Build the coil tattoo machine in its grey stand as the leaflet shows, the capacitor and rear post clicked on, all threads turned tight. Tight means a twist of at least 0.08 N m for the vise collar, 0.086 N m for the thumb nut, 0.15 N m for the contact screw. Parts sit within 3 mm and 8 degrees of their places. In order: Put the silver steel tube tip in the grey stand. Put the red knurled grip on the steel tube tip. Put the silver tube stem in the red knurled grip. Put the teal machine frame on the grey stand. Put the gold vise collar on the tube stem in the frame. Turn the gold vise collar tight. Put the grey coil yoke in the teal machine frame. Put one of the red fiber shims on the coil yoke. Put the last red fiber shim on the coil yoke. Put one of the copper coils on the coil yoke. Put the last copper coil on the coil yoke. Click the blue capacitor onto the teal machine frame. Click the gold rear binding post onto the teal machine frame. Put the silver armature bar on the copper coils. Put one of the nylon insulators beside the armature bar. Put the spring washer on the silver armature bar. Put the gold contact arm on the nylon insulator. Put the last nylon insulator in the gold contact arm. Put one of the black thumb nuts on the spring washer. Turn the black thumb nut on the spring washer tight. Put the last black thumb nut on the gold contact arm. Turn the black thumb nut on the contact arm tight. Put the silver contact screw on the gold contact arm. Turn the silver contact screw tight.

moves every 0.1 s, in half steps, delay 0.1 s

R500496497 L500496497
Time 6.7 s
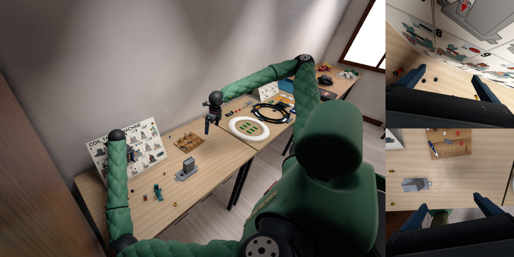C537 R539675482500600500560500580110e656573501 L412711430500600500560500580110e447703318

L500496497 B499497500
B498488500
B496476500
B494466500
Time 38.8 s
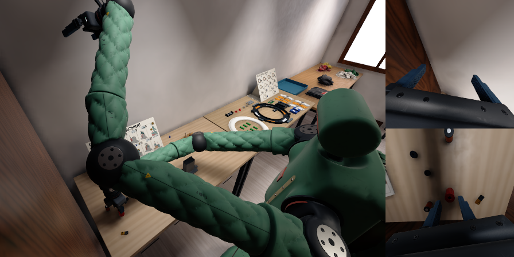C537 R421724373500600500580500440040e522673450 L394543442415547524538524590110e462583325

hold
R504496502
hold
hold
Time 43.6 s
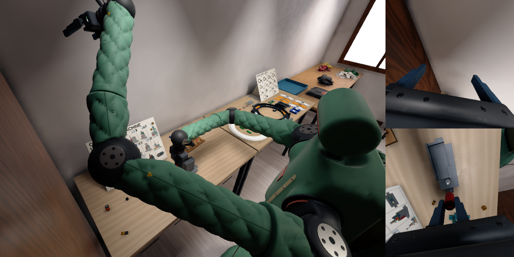C537 R492710435500600500568500426024e583671521 L395542443415546524538524589110e462583324

R517518512
R504510502
R500504497
R500502497
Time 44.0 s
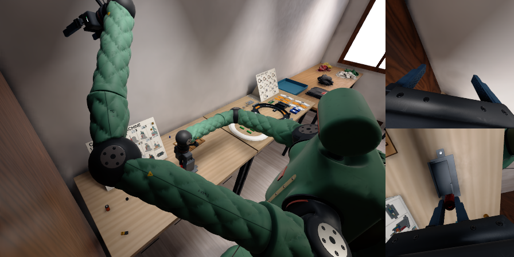C537 R496715439500600500568499426024e589672523 L394543443415547524538524589110e462583324

hold
hold
hold
hold
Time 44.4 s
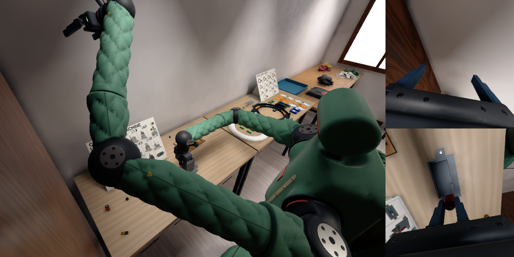C537 R496716439500600500568500426024e589672523 L394543443415547524538524589110e462583324

hold
hold
hold
R501496494
R499496493
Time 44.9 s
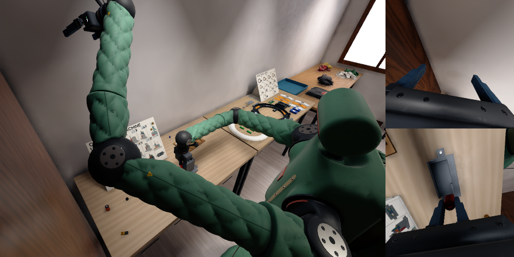C537 R496716439500600500568500426024e589672523 L394543443415547524538524589110e462583324

hold
hold
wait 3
R500498497
R500500497
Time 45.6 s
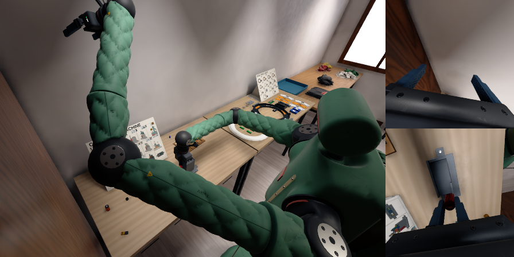C537 R496715439500600500568500426024e588672523 L394543443415547524538524589110e462583324

R500500497502500499500
R500500497
R500500497
R502502496
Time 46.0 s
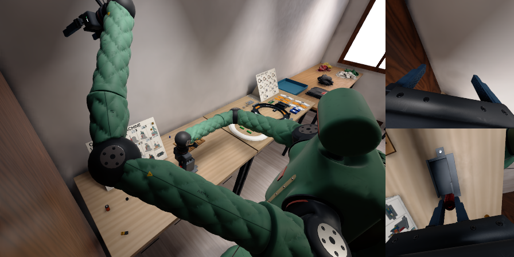C537 R496716439501600500568500426024e588673523 L394543443415547524538524589110e462583324

R503506497
R502508499
R500508497
R502508496
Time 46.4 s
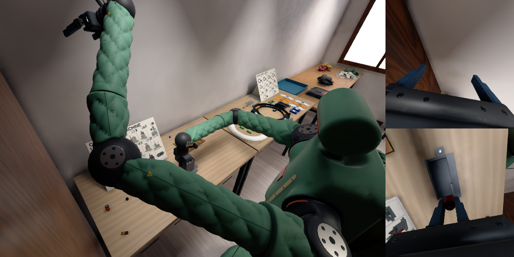C537 R496718439501600500568500426024e588673523 L394543443415547524538524589110e462583324

R502508496
R500508497
R500506497
hold
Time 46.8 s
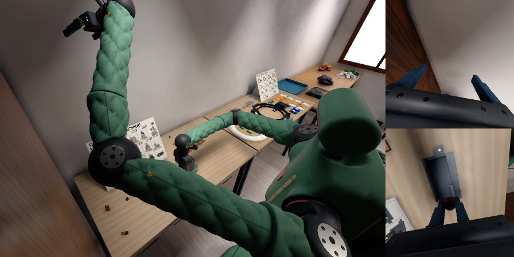C537 R496721439501600500568499426024e589675522 L394543443415547524538524589110e462583324

hold
R502496499501498502510
hold
R502498496500500500500
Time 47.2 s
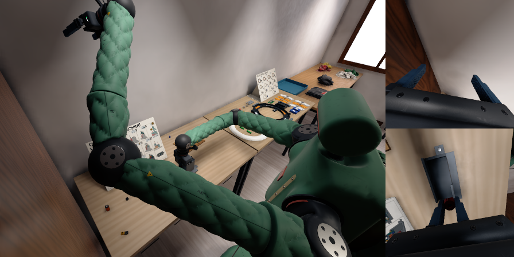C537 R496721439500600501568500427033e589675522 L394543443415547524538524589110e462583324

R502498496
hold
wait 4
R500490497
R500482497
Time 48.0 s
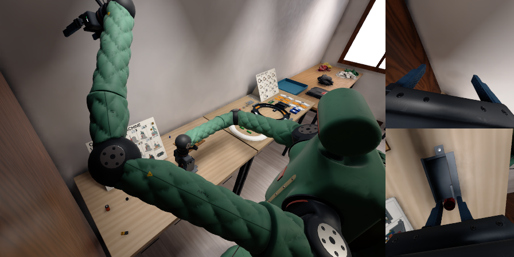C537 R496721439501600500568500427034e589675522 L394543443415547524538524589110e462583324

R500468497
R497458500
R481458515
R465462536
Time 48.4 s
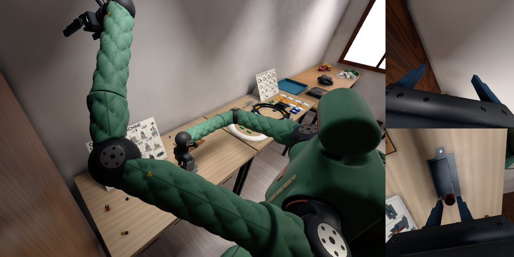C537 R496715439500600500568500427034e588672523 L394543443415547524538524589110e462583324

R458466563
R463472584500500500486
R474476594
R482480598
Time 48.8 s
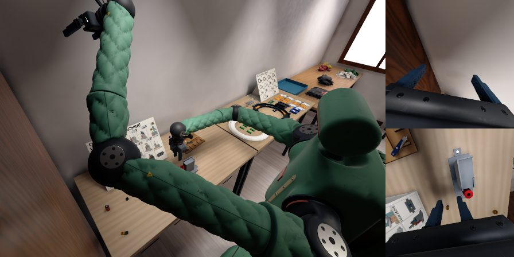C537 R487708452501600500568500427034e589667525 L394543443415547524538524589110e462583324

R489488600
R493492602
R497494601
R501498600
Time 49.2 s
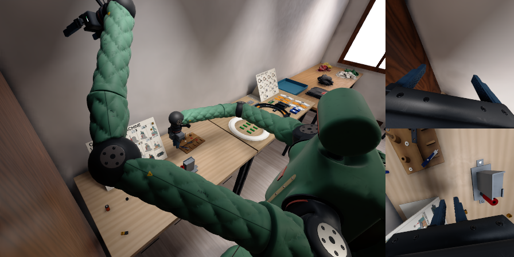C537 R484706475501600500568500427020e597662530 L395542443415546524538524589110e462583324

R507502603
R510506600
R516510598
R520514594
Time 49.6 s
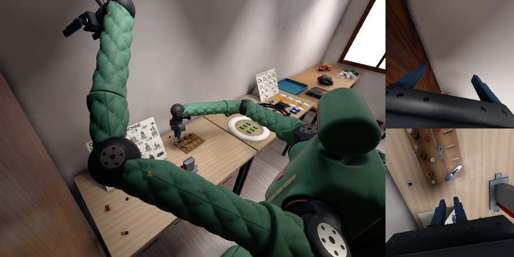C537 R485707498501600500568500427020e606660533 L394543443415547524538524589110e462583324

R528520591
R534526589
R536528569
R535526552
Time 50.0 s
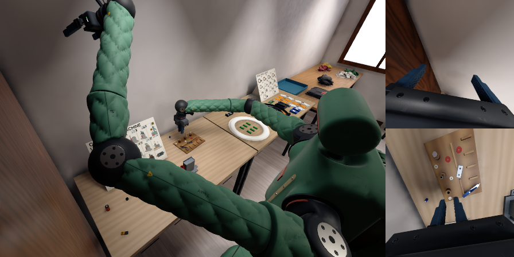C537 R491712519501600500568500427020e616659536 L394543443415547524538524589110e462583324

R530522530
R524518517
R515510506
R508502501
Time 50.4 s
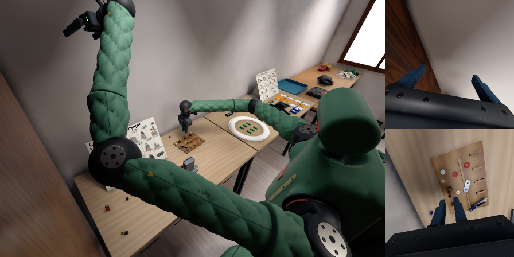C537 R497718528500600500568500427020e623660537 L394542443415546524538524589110e462583324

R503498497
hold
hold
hold
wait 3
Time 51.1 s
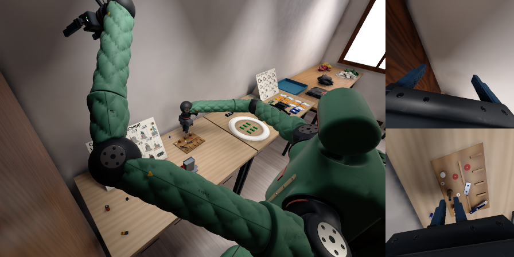C537 R498719528500600500568500427020e625660537 L394543443415547524538524589110e462583324

R503510497498500501500
R503522497
R503524497
R500520497
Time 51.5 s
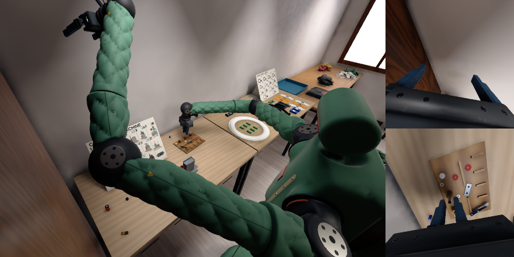C537 R498723528500600499568500427020e625661537 L394543443415547524538524589110e462583324

R500512497
R502506496
hold
hold
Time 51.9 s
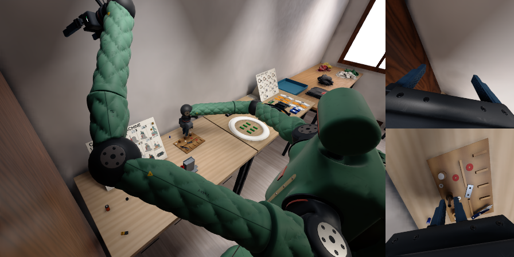C537 R498726528500600500568500427020e625662537 L394543443415547524538524589110e462583324

R502496499501500502480
hold
R500496497
hold
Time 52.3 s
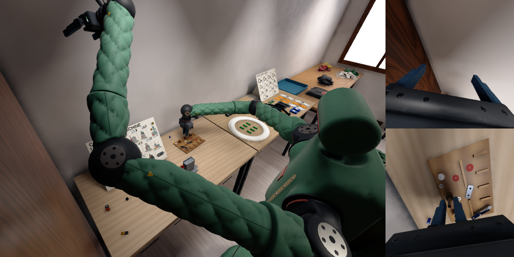C537 R498726528499600500568500427008e625662537 L394543443415547524538524589110e462583324

hold
hold
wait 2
R500488497
R500476497
